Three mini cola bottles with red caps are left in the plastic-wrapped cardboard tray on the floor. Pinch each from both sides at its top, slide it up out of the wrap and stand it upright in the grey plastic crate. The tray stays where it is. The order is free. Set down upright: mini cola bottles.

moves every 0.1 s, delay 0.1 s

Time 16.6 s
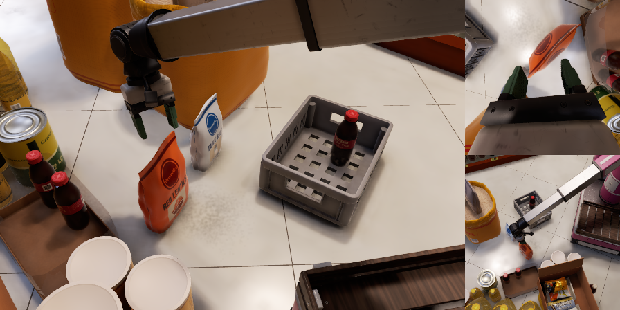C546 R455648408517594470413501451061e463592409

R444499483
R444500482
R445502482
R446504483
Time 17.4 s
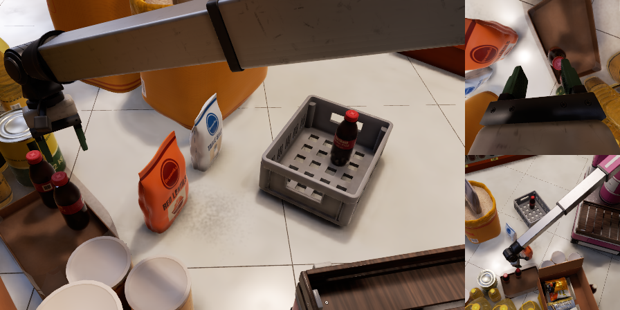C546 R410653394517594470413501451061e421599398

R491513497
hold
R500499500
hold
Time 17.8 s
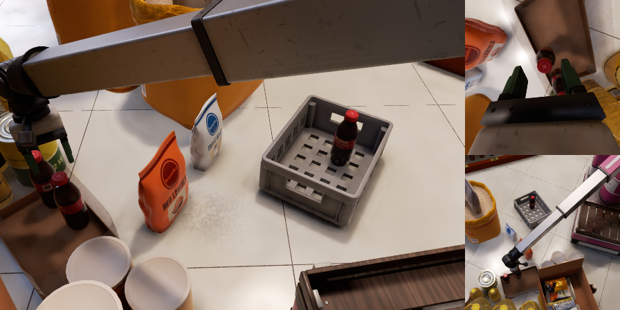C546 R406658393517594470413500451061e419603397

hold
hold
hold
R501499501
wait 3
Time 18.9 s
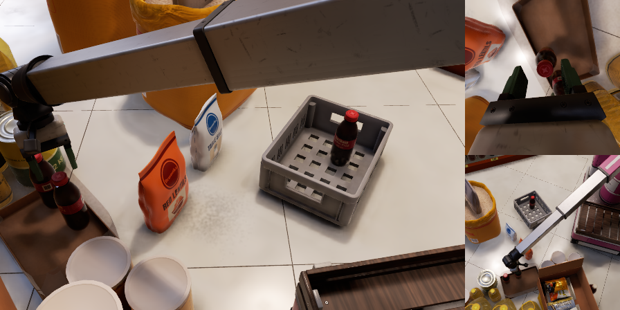C546 R407667393517594470413500451061e419610397

R500521500
R500514500500500500467
R500506500
R500501500
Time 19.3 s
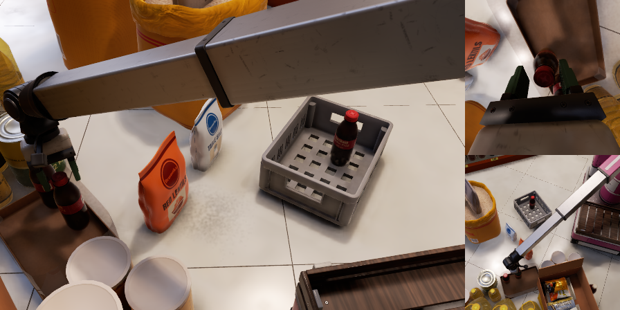C546 R407672393517594470413500451032e419616397

hold
hold
R500499500501500500494
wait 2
R500488500
R500474500
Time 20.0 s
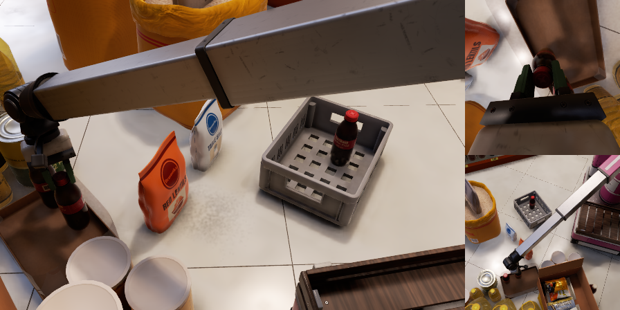C546 R407672393517594470413500451033e419615397

R500458499500500500500
R500447500
R500441500
R499439500
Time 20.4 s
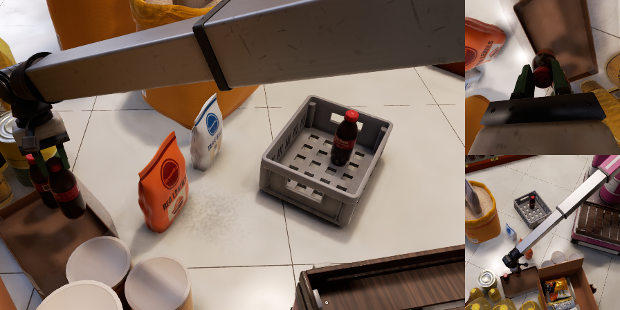C546 R407655393517594470413500451033e420596397

R500440499
R501440500
R506440500
R513442500
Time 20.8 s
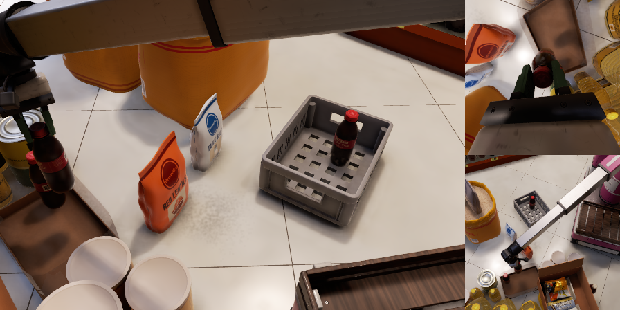C546 R407630393517594470413500451033e421574397

R524447500
R535455500
R545467500
R553479501
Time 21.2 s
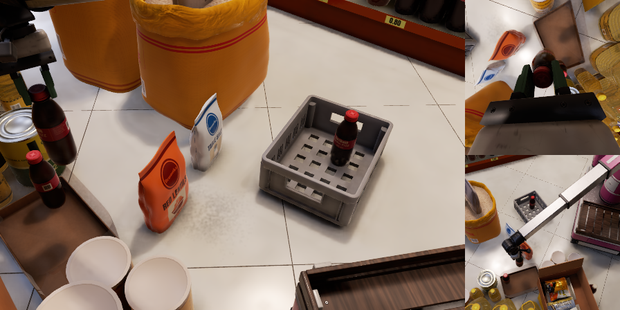C546 R419610393517594470413500451033e435556396

R557489501
R557495501
R558498502
R558498503
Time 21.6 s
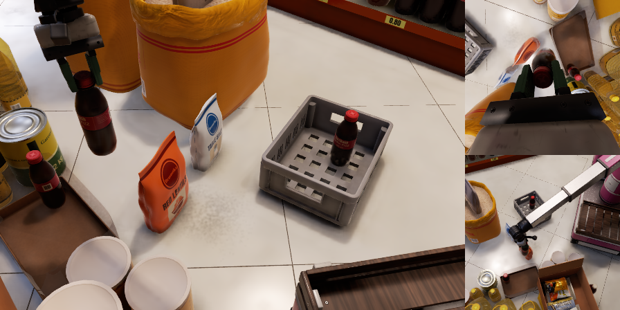C546 R446606393517594470413500451033e459554396

R558497505
R557497508
R557497510
R556498512
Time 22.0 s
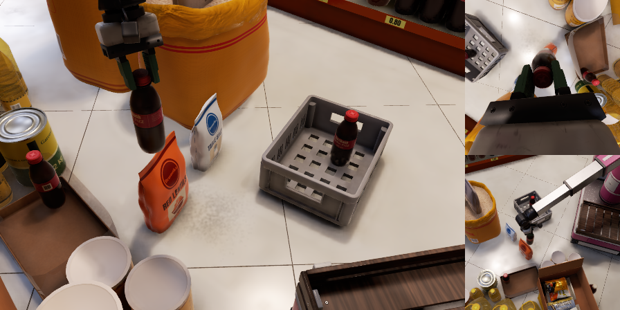C546 R468606396517594470413500451033e482553398

R556498514
R555499517
R554498520
R553498522
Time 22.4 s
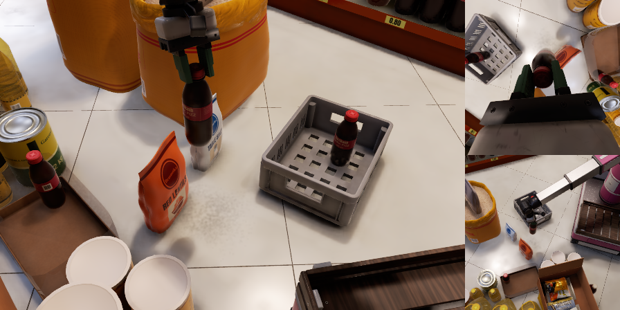C546 R491607402517594470413500451033e505553403

R552498525
R551498527
R550499529
R548499531
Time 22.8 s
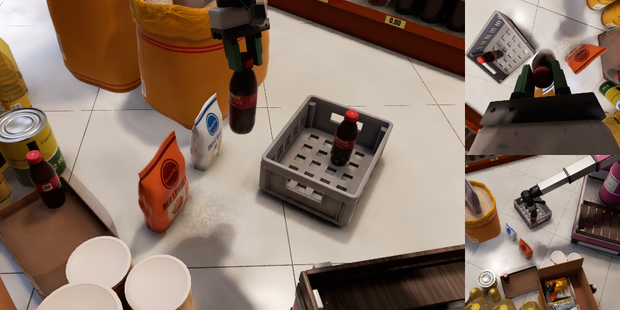C546 R514607413517594470413500451033e525553413

R546499533
R545499535
R544499537
R543499539
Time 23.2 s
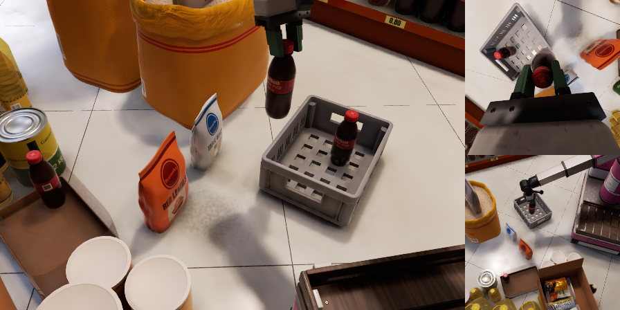C546 R534607428517594470413500451033e542553426

R541499541
R540500542
R539505541
R538510540500500500500
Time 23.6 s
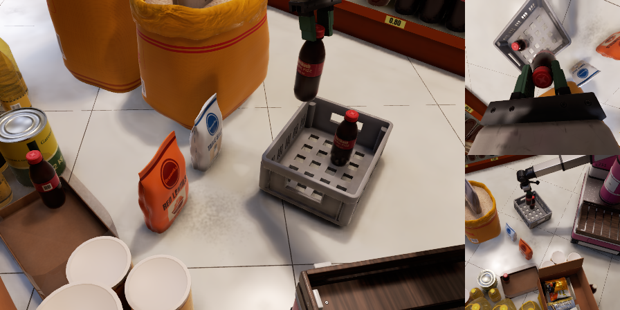C546 R551608445517594470413500451033e558555442

R535520538
R531529534
R523538525
R515542517
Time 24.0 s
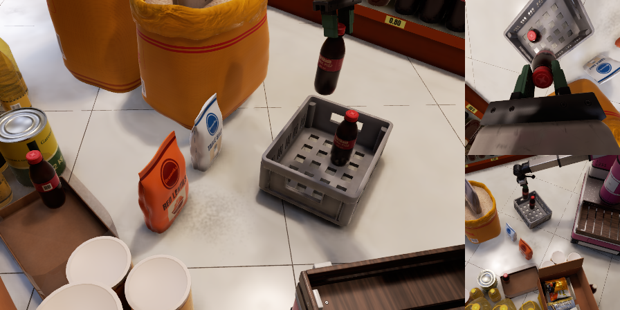C546 R566619460517594470413500451033e569567455

R508538509
R503530503
R500516500
hold
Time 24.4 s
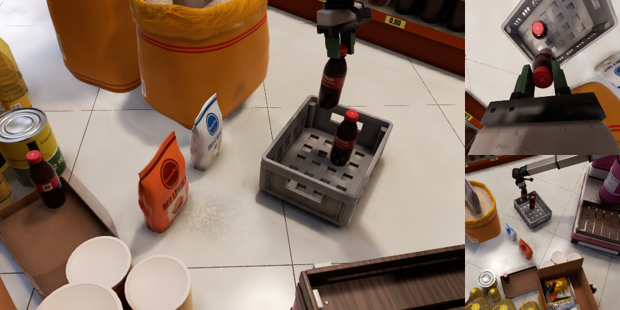C546 R569635464517594470413500451033e571579458

hold
hold
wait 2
R499497499
hold
